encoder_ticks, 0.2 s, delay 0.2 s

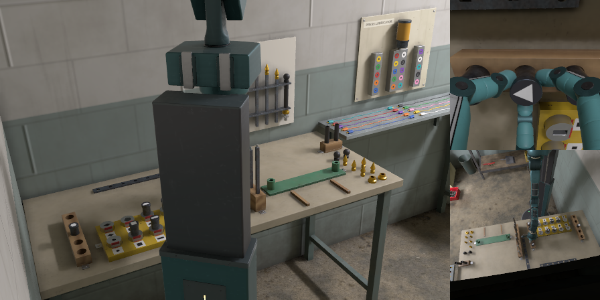R joints -29 22 82 -12 -66 -161, 519 223 62, 0 0 -100, -98 -20 0, 24, tips 0 -20 152, 19 11 152, -16 9 151. Torso joints 731. Base. Camera -1087 -334 990, 87 25 -42, 26 -96 -3
1713,2303,2977,1906,1296,219,24,0,-20,152,19,11,152,-16,9,151,731,0,0,2048

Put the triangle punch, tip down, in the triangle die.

1711,2311,3034,1910,1234,207,9,0,4,139,-11,-6,132,11,-6,132,731,0,0,2048
